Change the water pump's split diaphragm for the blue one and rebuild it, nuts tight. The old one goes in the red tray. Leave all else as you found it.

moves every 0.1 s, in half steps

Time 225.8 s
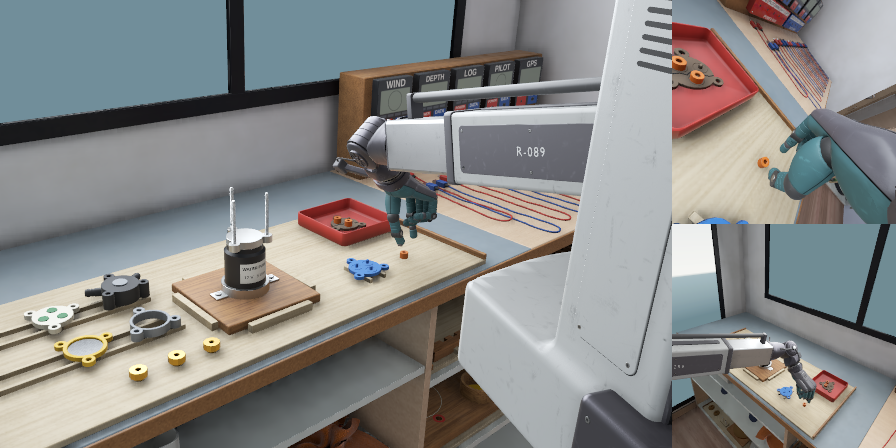C522 R537625552506600495563500577010t515527622i515568623m507536586r492531578l482532570e531569510

R503496500512500513500
R502498499505500506500
hold
R501500502
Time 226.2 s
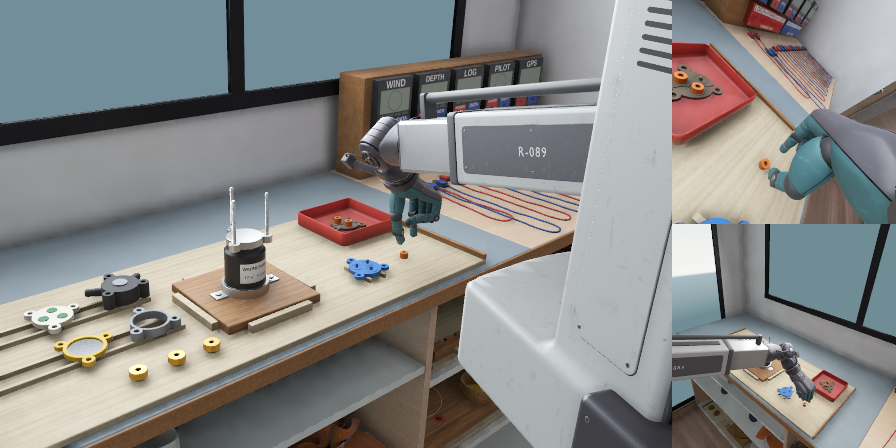C522 R537625552500600500563500577010t515527622i515568623m507536586r492531578l482532570e534568507

hold
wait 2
Rt500499500i500502500m500501501
Rt499491501i501511500m499506511
Rt499479502i503523499m498525529
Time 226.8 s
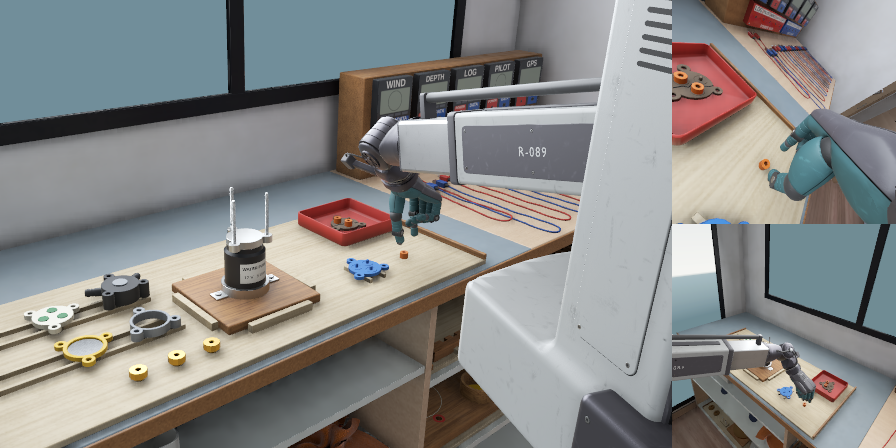C522 R537625552500600500563500577019t515522623i515575623m506539593r492531578l482532570e534568507

Rt500469501i505529497m499548534
Rt501472499i506525496m501559525
Ri506514497m502546509
Rt500492498m501526500
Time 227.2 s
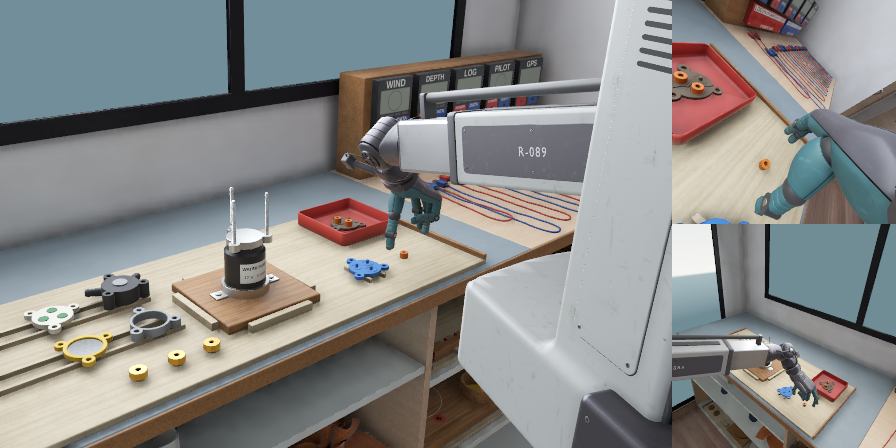C522 R537625552500600500563500577093t515492623i522603619m506600624r492531578l482532570e534568507

hold
hold
R501502502t500503500i500497501m500496500
R500504503500502500500t500507500i500494502m500491500
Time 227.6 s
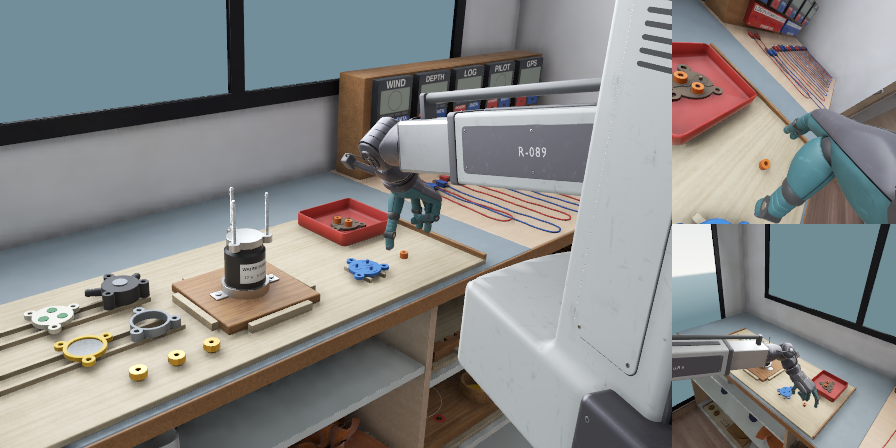C522 R537625552500600500563500577093t515492622i523602620m506603623r492531578l482532570e534568507

R500506503t500510500i500491502m500489500
R500504503t500511500i500490503m500488500
R498504501500502500500t500511500i500491502m500489500
R498504501t500511500i500492501m500489500
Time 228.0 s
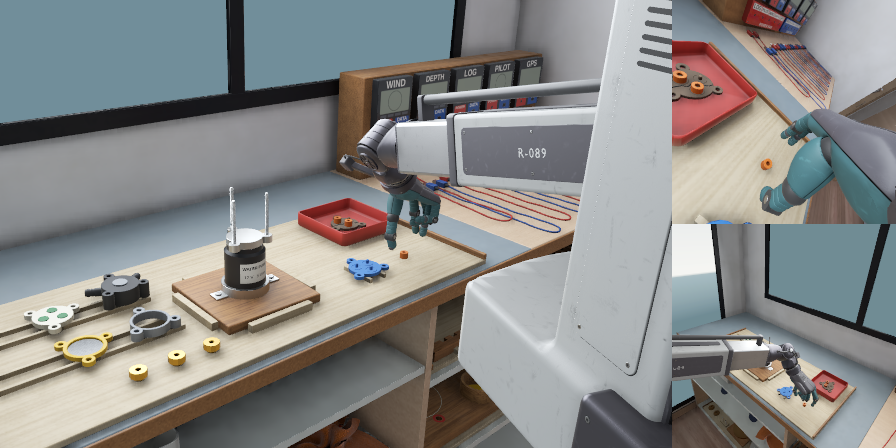C522 R537626552500600500565500576069t515505622i523590623m506588623r492531578l482532570e533569508

R500504503t500510500i500491501m500489500
R500504503500502500500t500508500i500490500m500489500
R500504503t500506500i500489500m500489500
R500504503500502500500t500505500i500491500m500489500
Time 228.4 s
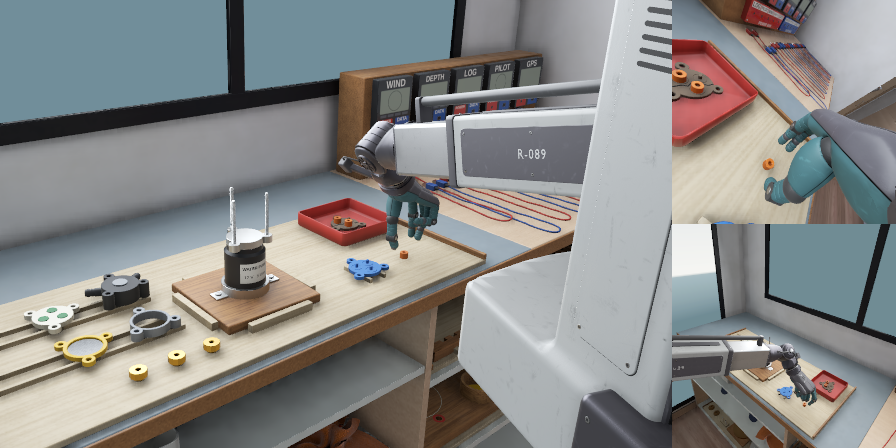C522 R536627552500600500565500576046t515515622i523578623m506575623r492531578l482532570e532570508

R500504503t500506500i500491500m500495500
R500504503500502500500t500507500m500495500
R500504503t500507500i500493500m500496500
R498504501500502500500t500508500
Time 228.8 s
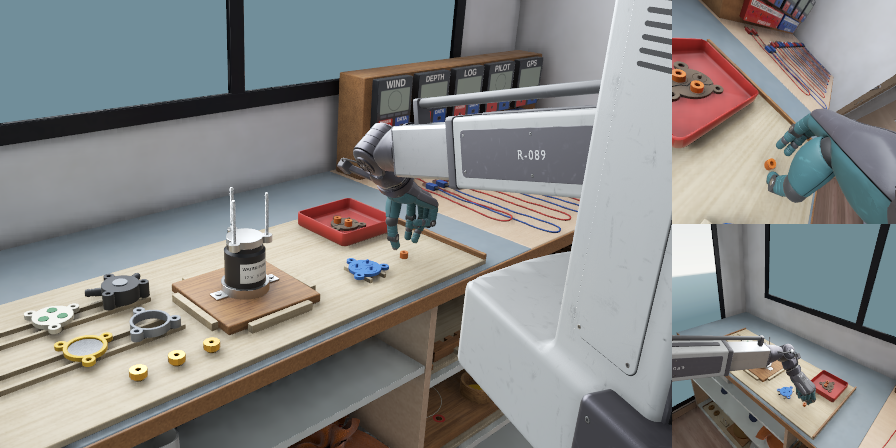C522 R536628553500600500566500575031t515522622i523569623m506568623r492531578l482532570e532571509

Rt500504500
R500504503
R500504503500502500500t500505498i500497499m500498499r500500499l500500499
R500504503t500503500i501500500m501500500r499500500l500500501
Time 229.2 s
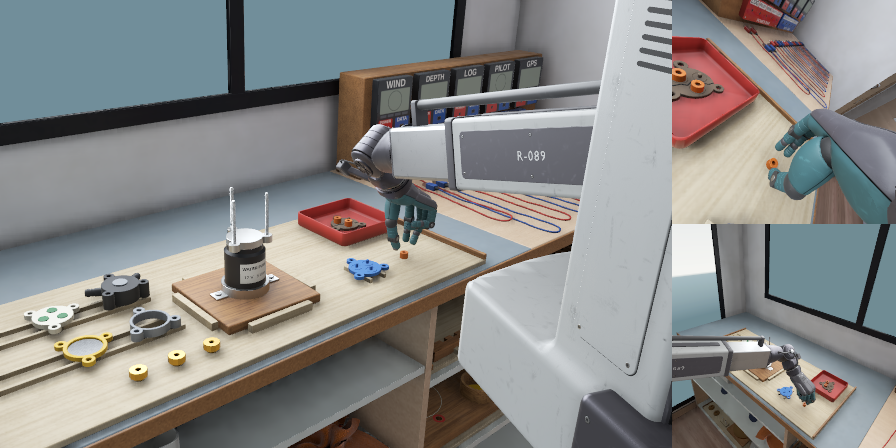C522 R536628553500600500567500574023t515528622i523566623m506566622r492531578l482532570e531571509

Ri500501500m500501500l500500501
hold
hold
Rr500500499
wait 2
R501508502
R501516502
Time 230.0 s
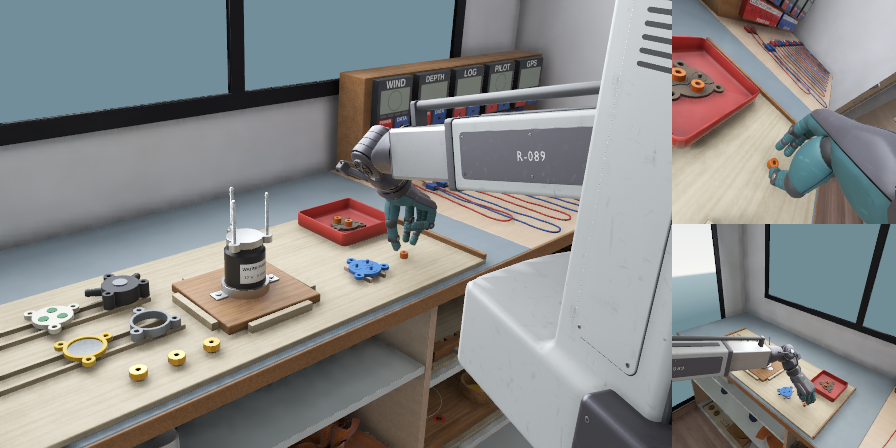C522 R536629553500600500567500574024t515528622i523567623m506568623r491531578l481532571e531572509

R501520502
R501520502
R500516500
R500510500
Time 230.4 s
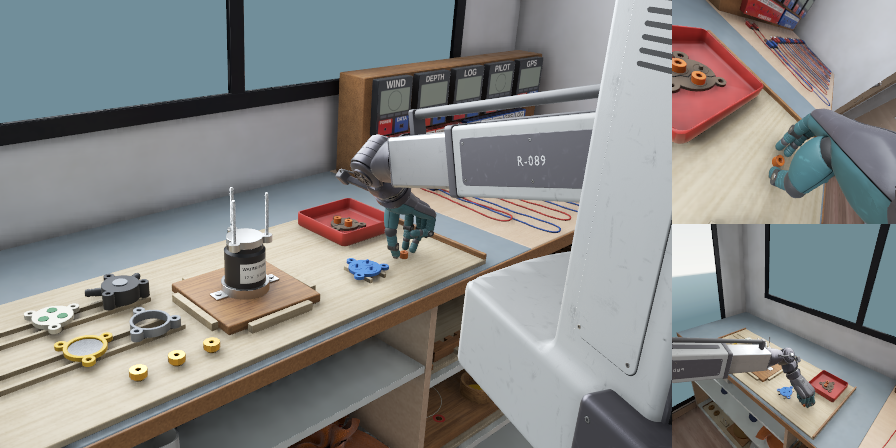C522 R536633553500600500567500574024t515528622i523567623m506568623r491531578l481532571e531575509

R501506502
R501506502
hold
hold
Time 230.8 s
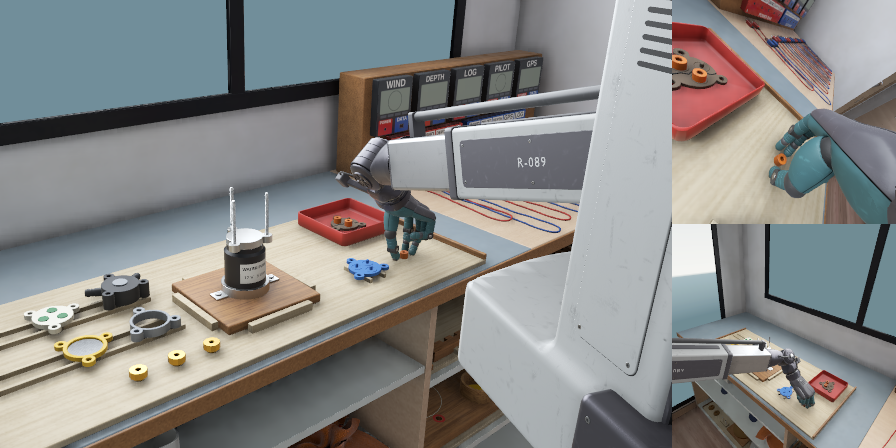C522 R536634553500600500567500574024t515529622i523567623m506568623r491531578l481532571e531576509

Rt500499500
hold
Rt500502500i500498500m500499500
Rt500505500i500495500m500496500
Ri500495500
Rt500505500i500494499m500496500
R502502503t500506499i500495499m500496500
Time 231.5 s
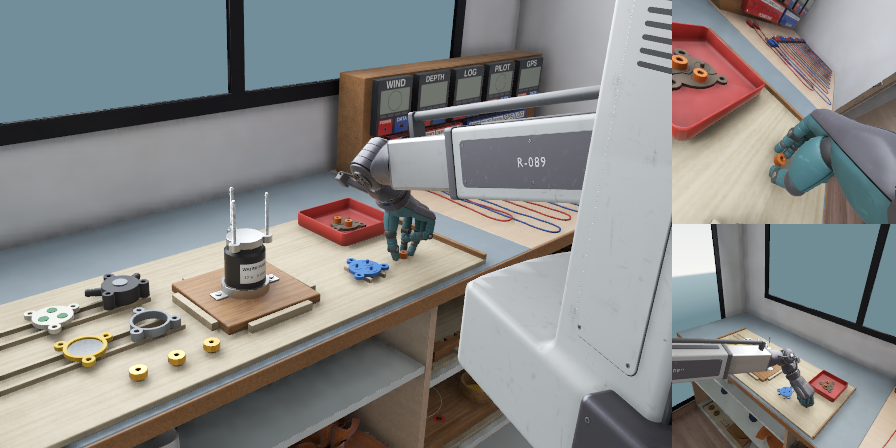C522 R535634553500600500567500574017t515530623i523562623m506564623r491531578l481532571e531576509

Rt500506499m500496500
Rt500506499m500496500
Rm500495500
Rt499500500m501500500
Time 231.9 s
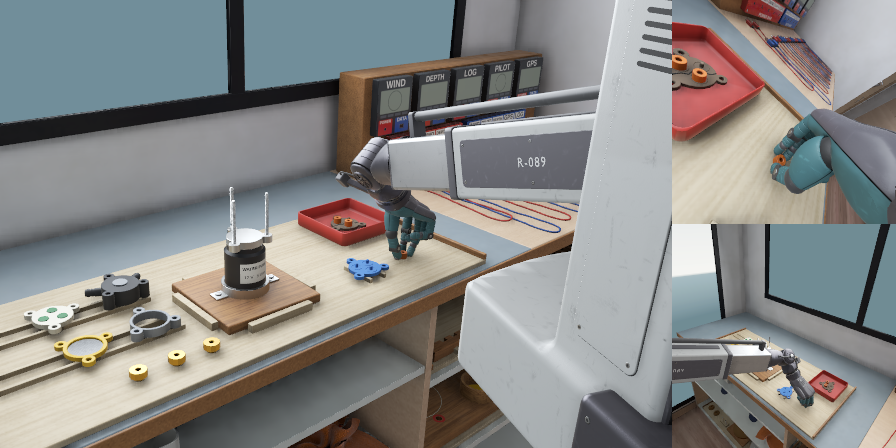C522 R536634553500600500567500574010t515534622i523559622m506560623r491531578l481532571e531576509

Rm500501500
hold
R501500502t500505499i500503501m500496499l501500500
R501496502t501510497i500501500m500493498r501499497l501500498
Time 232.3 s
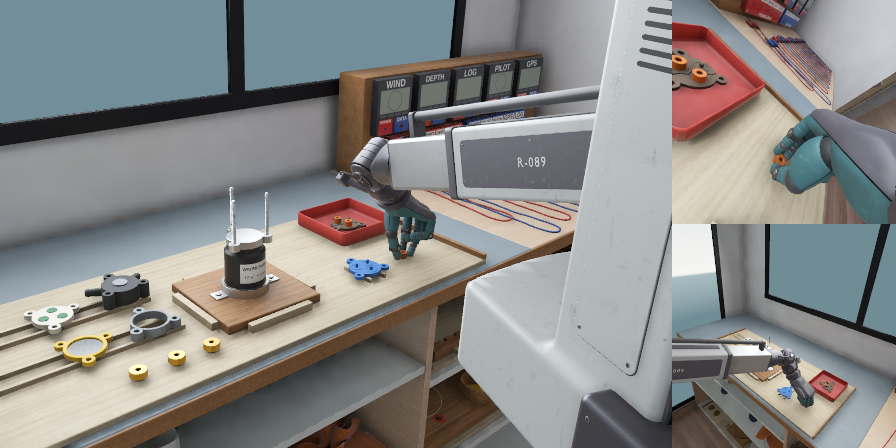C522 R536634553500600500567500574011t515534622i524559622m506561623r491531578l481532571e531576509

R500486500t501514495i499498499m500492497r501499496l502499496
R499474498t500508497i500498500m499494498r500499496
R495458494r500499496l502499496
R489448485r500499496l502499496
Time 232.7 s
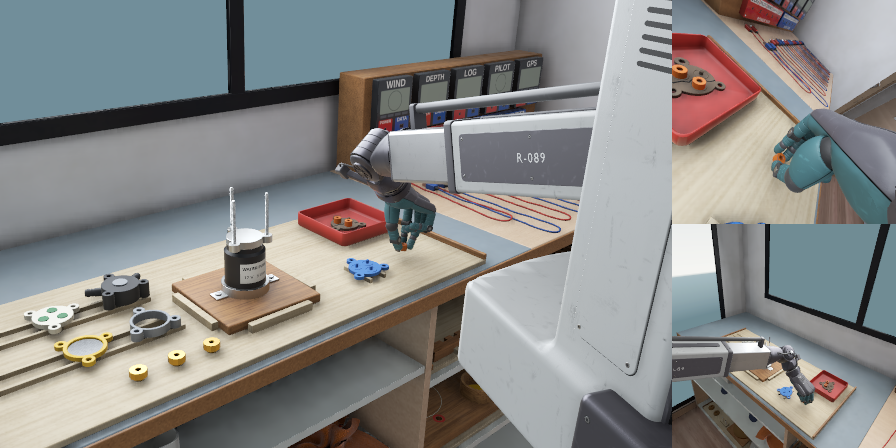C522 R535628552500600500567500574007t516537621i524561623m506559623r492530575l483531566e531572508

R478448474m500494497r500499496l501499496
R469460461r500499496l501499496
R460476452t499507497i499497499m500493497r500499496l501500497
R458492449t500509497r500499496l501500497
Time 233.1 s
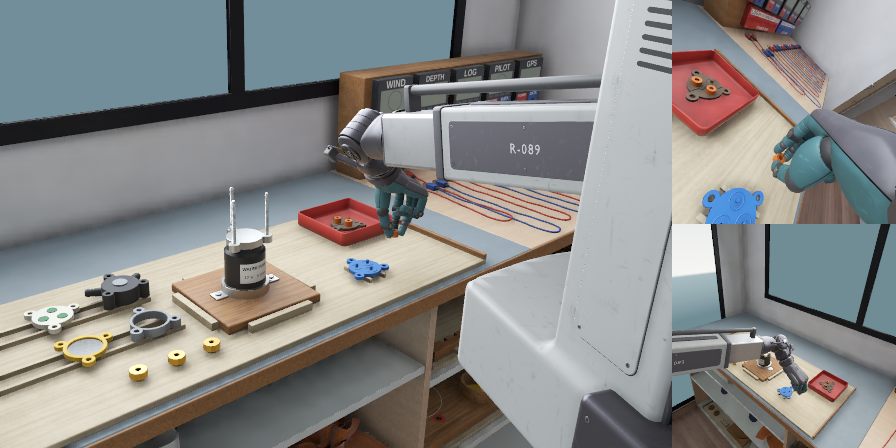C522 R529620544500600501567499574007t516537621i524560622m506559623r492529570l484530561e526564501

R458506449i499497499r500499496
R459516450t500510496m500493497r500499496l500500498
R466524460r500500496l500501499
R477528472l500501499
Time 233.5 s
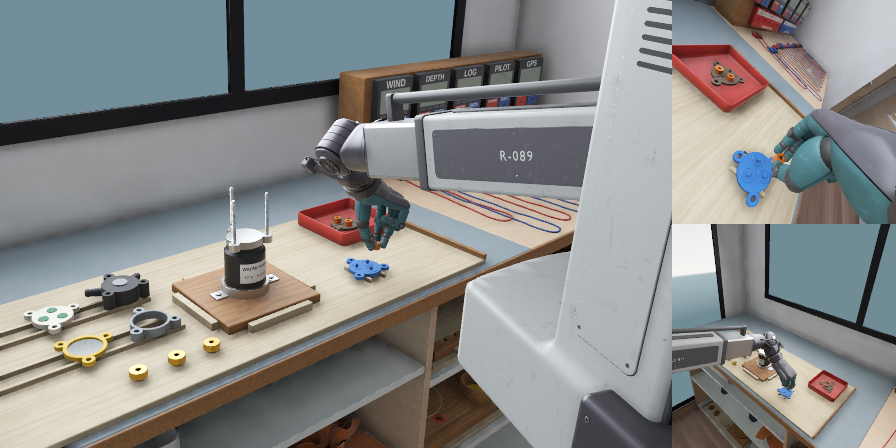C522 R520622534500600501567499574007t516537621i523560622m506559623r492528567l483530558e519566492

R489524485t499509497l500501499
R496518495
R501510502r500500497
hold
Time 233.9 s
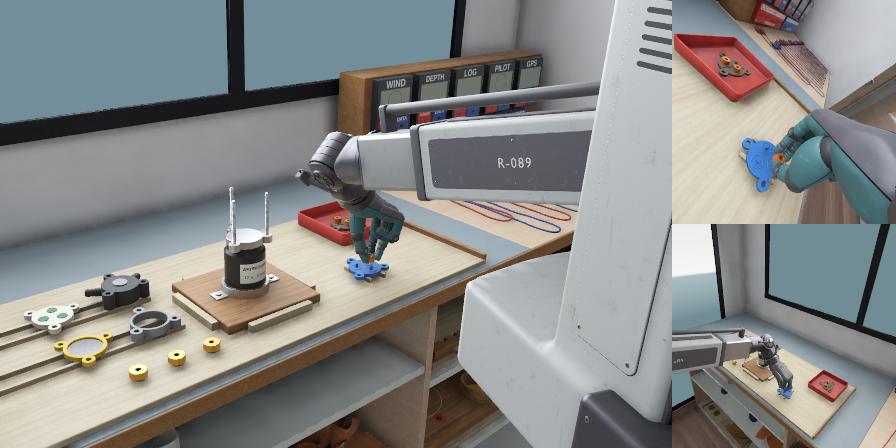C522 R519626531500600500567500574007t516537621i523560622m506559623r492528565l483531556e518570490

hold
hold
hold
R502506499
R502512496
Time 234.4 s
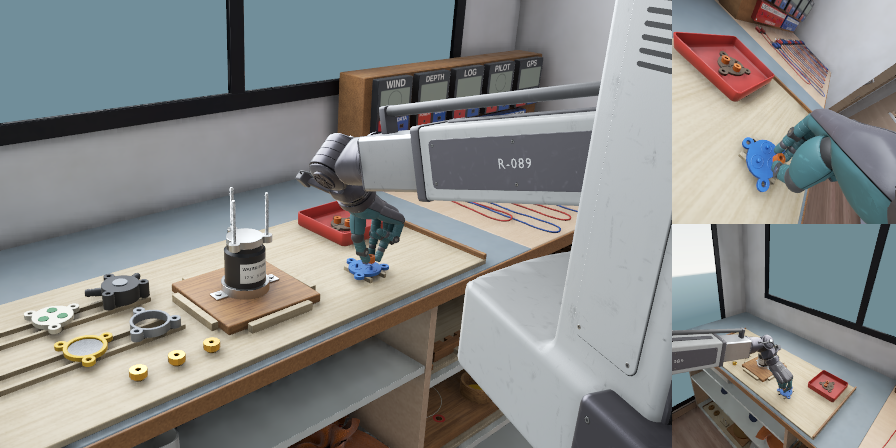C522 R519627531500600500567500574007t516537622i523560622m506559623r492528564l483531556e518570490

R503512498
R506510501
R507510503
R504508502
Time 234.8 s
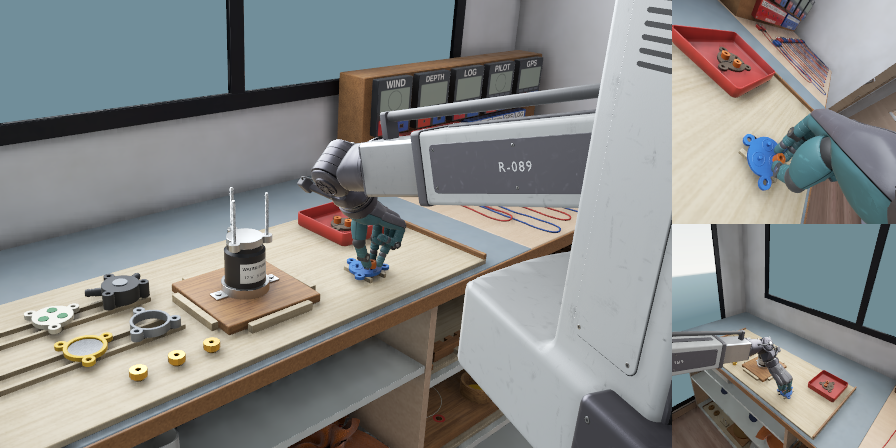C522 R520630531500600500567500574007t516537622i523560622m506559623r492528564l483531556e518572490

R501508502
R501506502
R501504502
R501502502
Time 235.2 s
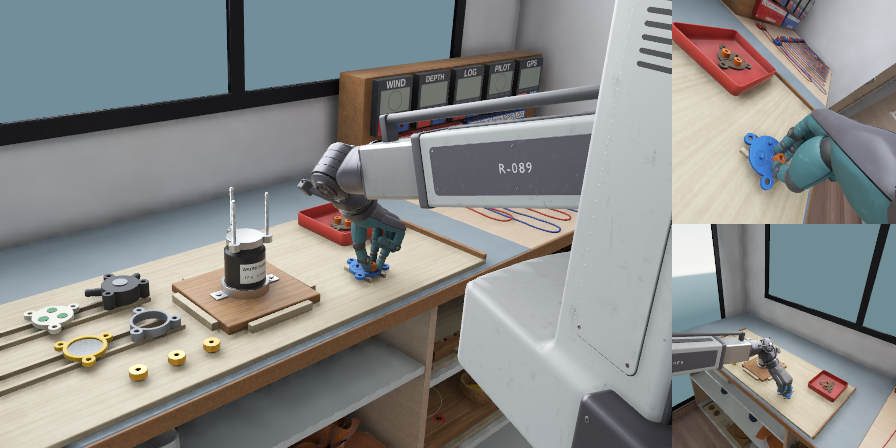C522 R520630531500600500567500574007t516537622i523560622m506559623r492528564l483531556e518573490

hold
hold
Rt499505499i500498500m500496499r500500499
Rt500499500i500499500m500500501r500500499
Ri500501500m500501500r499500500
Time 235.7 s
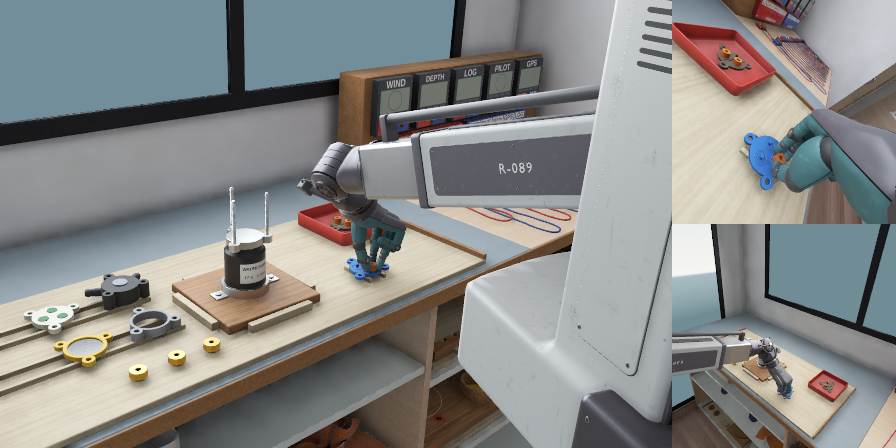C522 R520630531500600500567500574008t516537622i524560622m506559624r492528564l483531556e518573490

Ri500501500r499500500
R501498502t500499500i500502500m500501500r500500499
R500492503t500499500i500502500m500502500r500500499
R500480507500498500500t500496500i500504500m500504500
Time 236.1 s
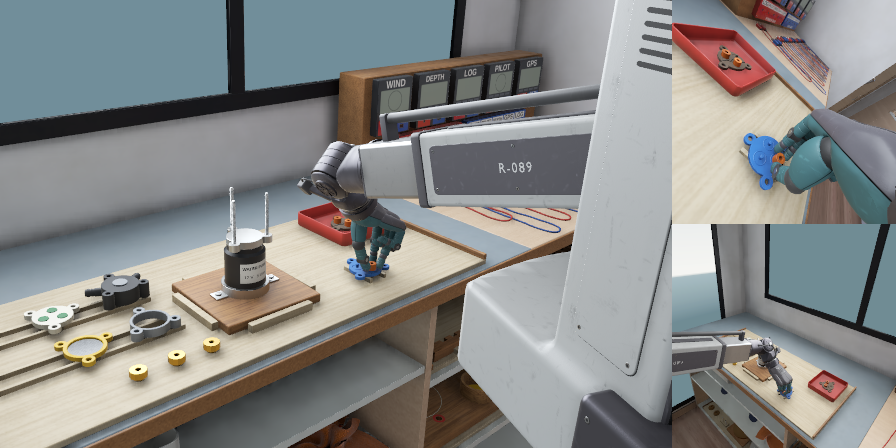C522 R520630531500600500567500574011t516535622i524562623m506561624r492528564l483531556e518572490

R498472514500496500500
R495470534500490500500t500496500i500503500m500504500r500500503l500499504
R488474555498482501500i500502500r500499505l500500505
R482480575498470501500r499502509l500501509
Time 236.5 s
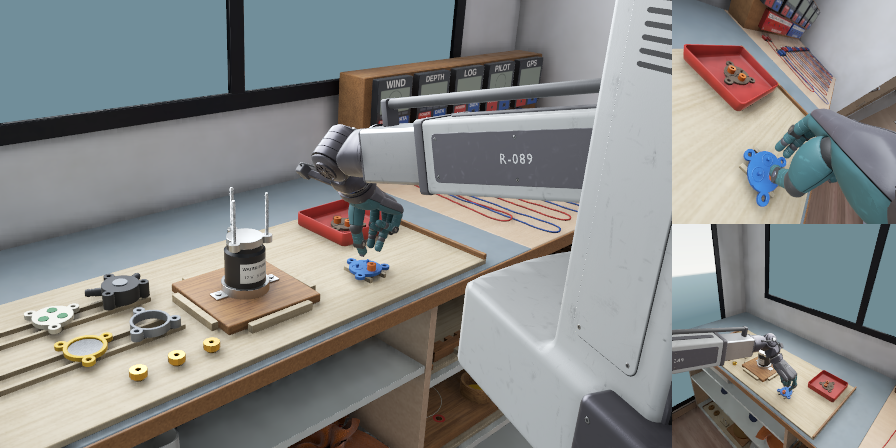C522 R518624537500600500562500579020t516531622i524566623m506565623r492528567l483530559e518567495

R479486584500462500500r499501506l500501506
R479488587502458499500i500499500l500500506
R480492588501456502500t499499500r500501503l500500505
R480498588501454502500r500501503
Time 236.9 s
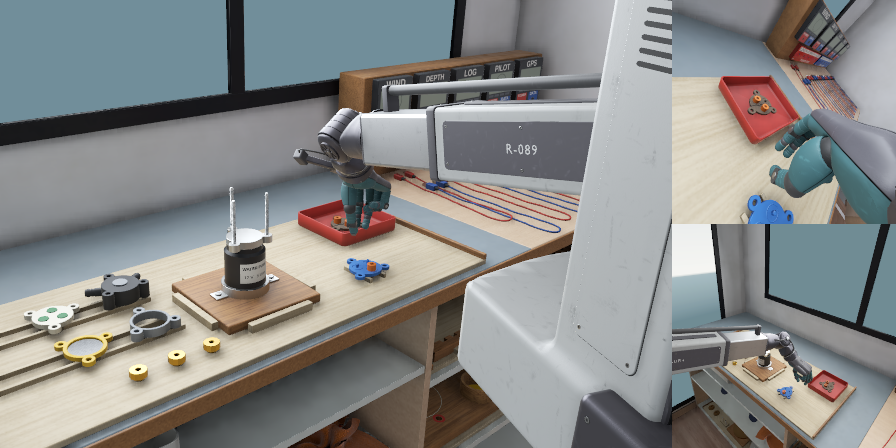C522 R513621555500600499536501593020t515530622i524566623m506566623r491529574l482531566e520565508

R480500586501454502500
R479502587501454502500r500501502l500501502
R479504587501456502500l500501502
R479508587501460502500r500501501
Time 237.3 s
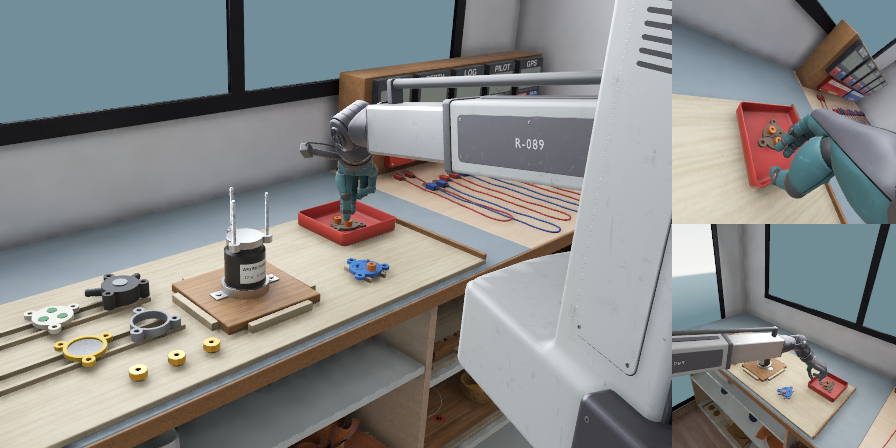C522 R508622573500600499504501600021t515530622i524565623m506566623r491531578l482531569e522566525

R481512583501466502500
R484514566501476502500l500501501
R490516547500486500500
R495518524500492500500
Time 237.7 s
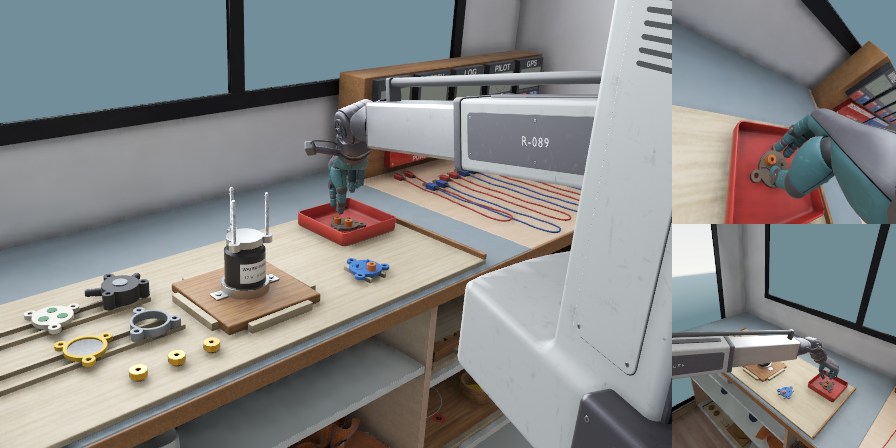C522 R505624587500600500486500599021t515530622i524565623m506566623r491531579l482532570e523569539

R500516510
R501510502501500502500
hold
hold
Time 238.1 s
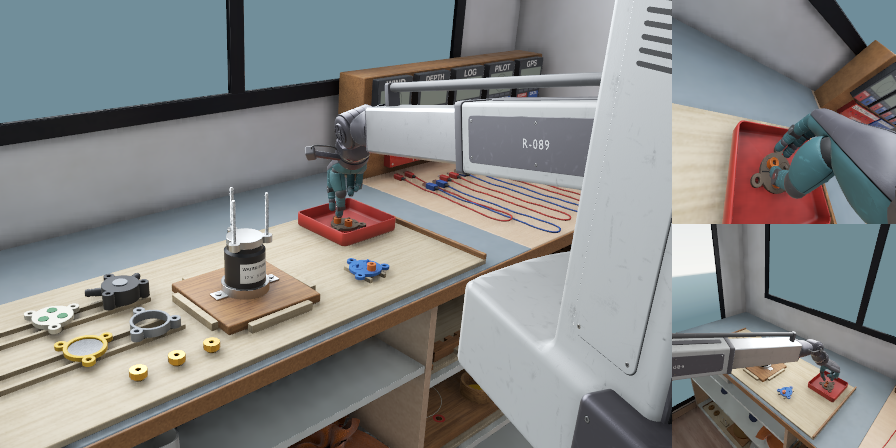C522 R504627588500600500484500599021t515530622i524565623m506566623r491531579l482532570e523571540

R501500502
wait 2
R500506500
R500512500
R500516500
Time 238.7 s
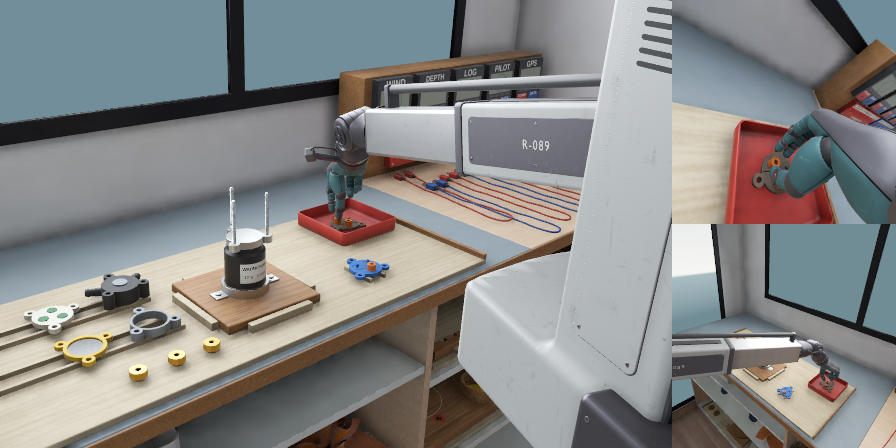C522 R504628588500600500484500599021t515530622i524565623m506566623r491531579l482532570e523572540

R501516502
R501514502
R501512502
R500508500
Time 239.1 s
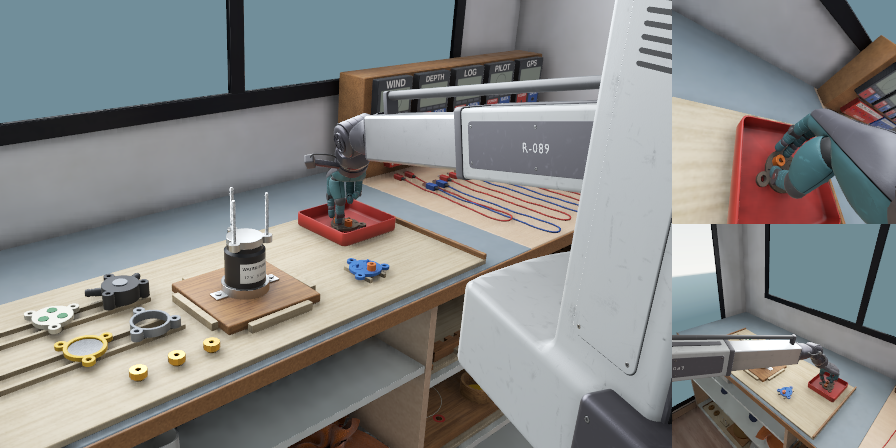C522 R504631588500600500484500599021t515530622i524565623m506566623r491531579l482532570e523575540

R500504500
hold
R501502502m500500499
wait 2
Rt500501500m500499500
Rt500504500i500497500m500496500
hold
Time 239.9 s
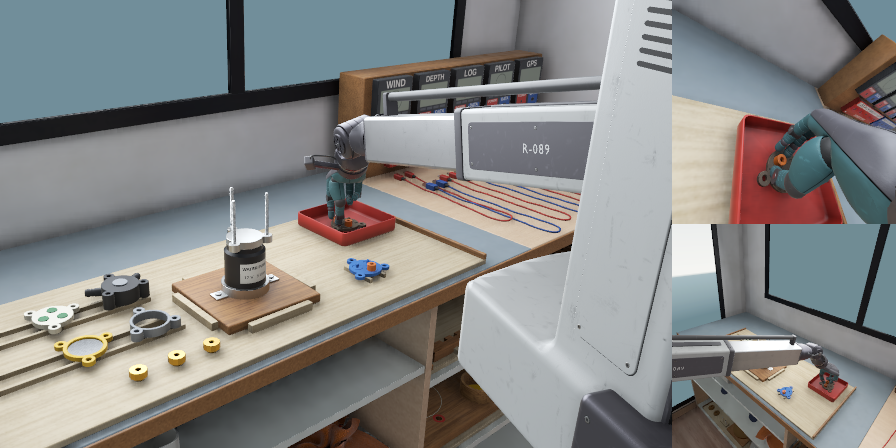C522 R504631588500600500484500599019t515530622i524565623m506564622r491531579l482532570e523575540

Rt500504500i500497500m500496500
Rt500504500i500497499m500501500
Rt500504500m500501500
Rt500504500i500498500
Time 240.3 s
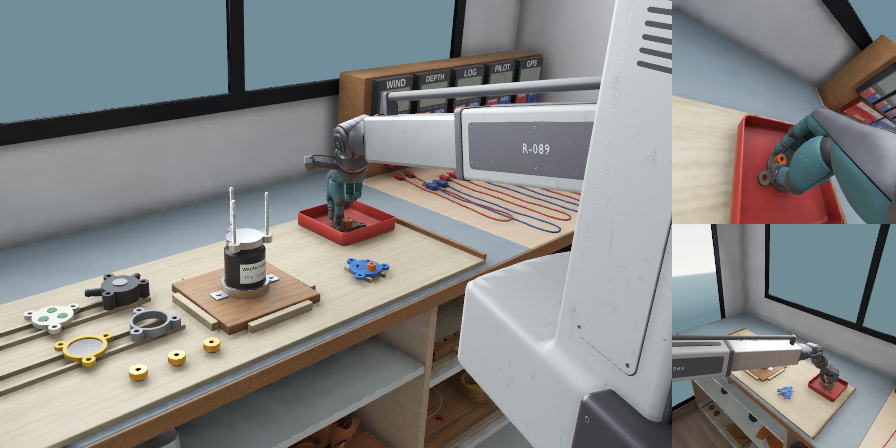C522 R504631588500600500484500599012t515534622i524560622m506563623r491531579l482532570e523575540

Rt500504500i500500501
Rt500504500
Ri500498500
R501500502t500499500i500496499
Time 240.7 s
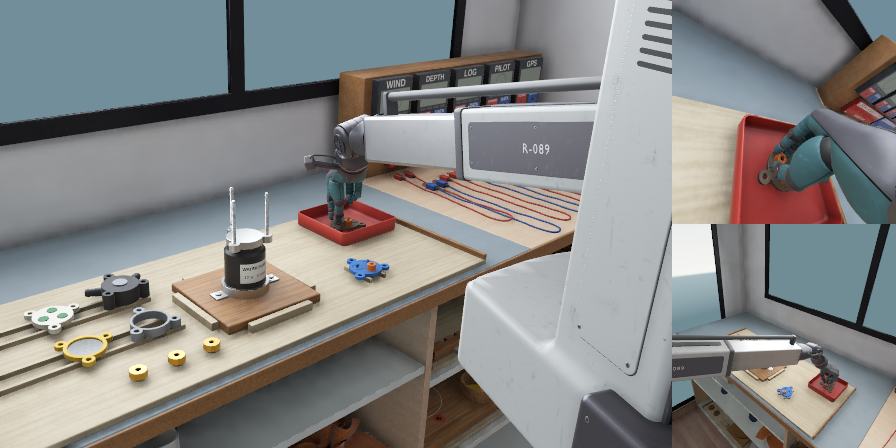C522 R504631588500600500484500599010t515537622i524560622m506564623r491531579l482532570e523575540

R501496502t501503498i500499499m500498499r500500499
R501486502t501508497i499498500m500495499r500499496l501499498
R502474499t502512496i499498500m500495499l502499496
R505464486500494500500t501508498m500496499r500499496
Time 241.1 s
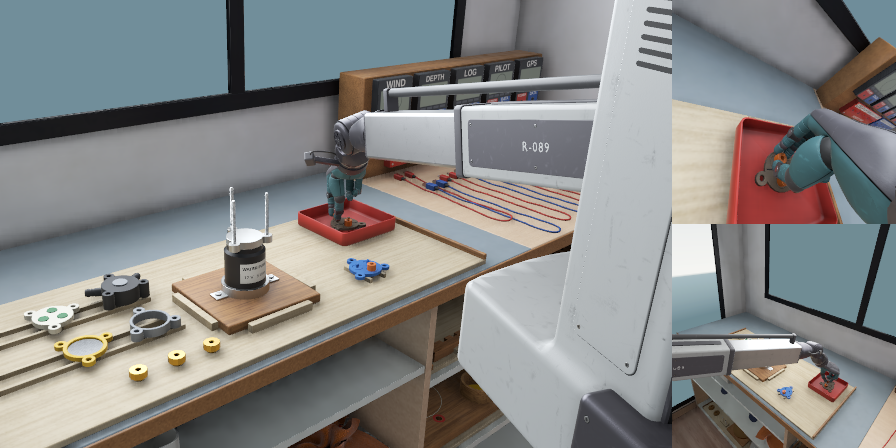C522 R504628588500600500484500599008t515539621i524560622m506563623r492531576l482532568e523572540

R511460470500488500500t500506498i499496499r500499496l502499496
R516466447500476500500i499495499m500495498r500499496l501499496
R522476428500464500500r500499496l501499496
R526486420498456501500t501508497r500499496l501499496
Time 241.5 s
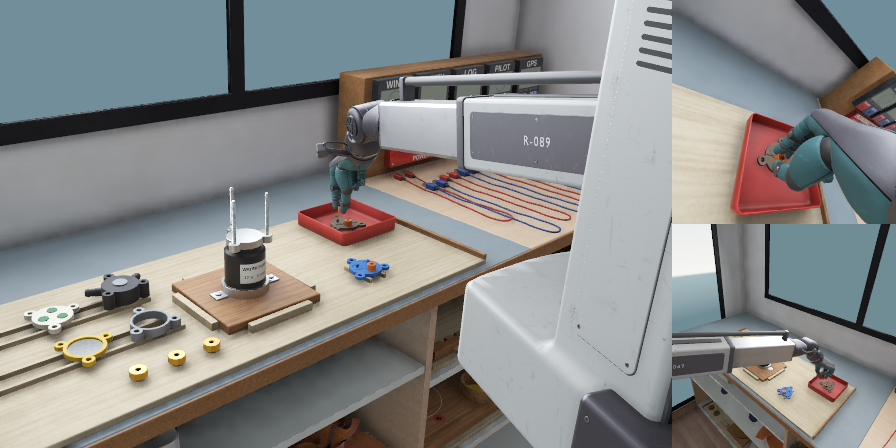C522 R507621578500600501468499595008t515538622i523559622m506563623r492530572l483530563e530566531

R524494421498454501500t501509496m499495498r500499496l501500497
R523498422498450501500t501511496m499494498r500499496l501500497
R523500422497450500500t501510496r500499496
R524504421497450500500r500499496l500501498
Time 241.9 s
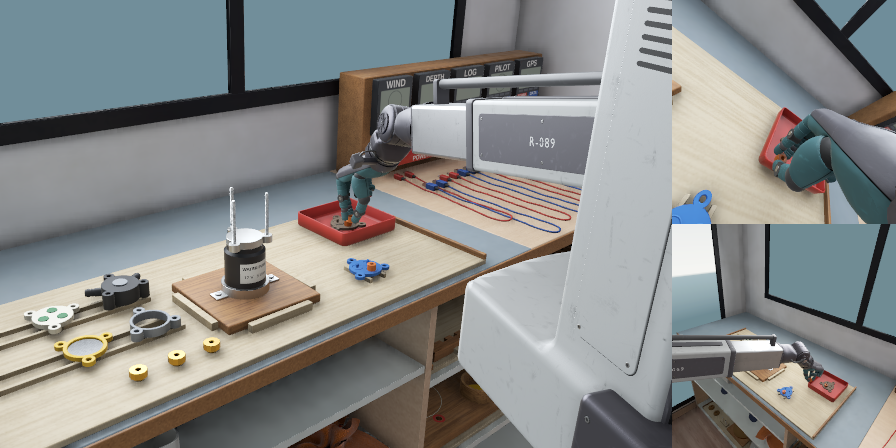C522 R512620561500600501438500578007t515539621i523559622m506563623r492528568l484530559e541565519

R524508421498450501500r500500496
R524512421498454501500
R522514425498462501500
R518518440497472500500
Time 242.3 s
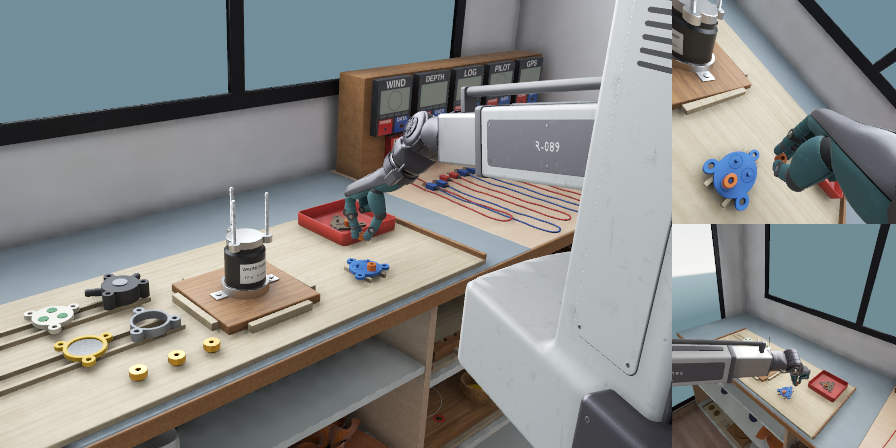C522 R517622544500600501416499555007t515539621i523559622m506563623r492528566l483531557e550566509

R514520458497482500500r500500497
R508520477
R504516492
R501510502
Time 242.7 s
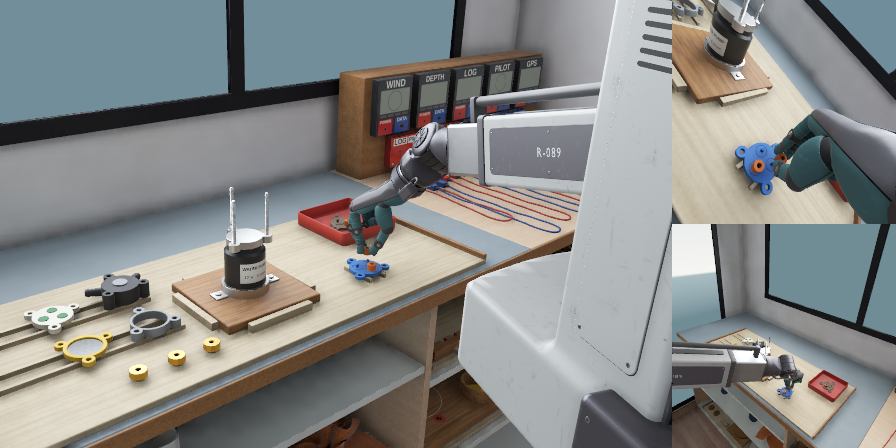C522 R518626538500600500412500548007t515539621i523559622m506563623r492528564l483531557e553569506

hold
hold
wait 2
R503506498
R505512496
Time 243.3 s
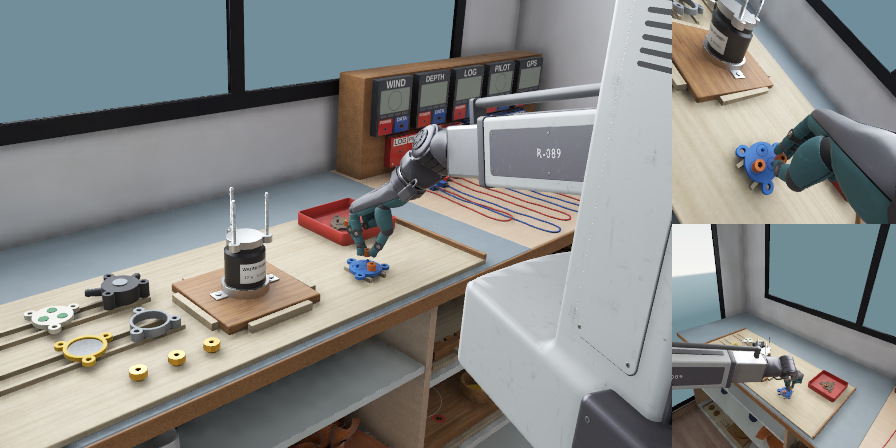C522 R519627538500600500412500548007t515539621i523559622m506563623r492528564l483531557e553570506

R503512498
R500510503
R499508506
R501508504
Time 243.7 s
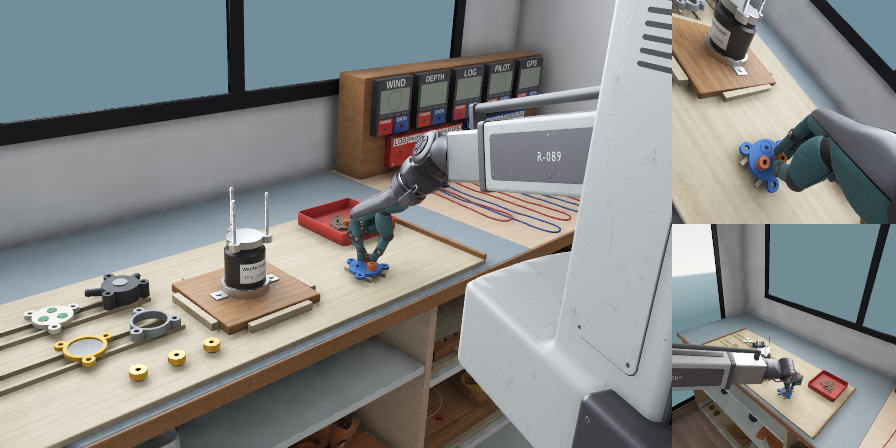C522 R519629538500600500412500548007t515539621i523559622m506563623r492528564l483531557e553572506

R501508502
R500506500
R501504502t500509497m500494497
R501504502
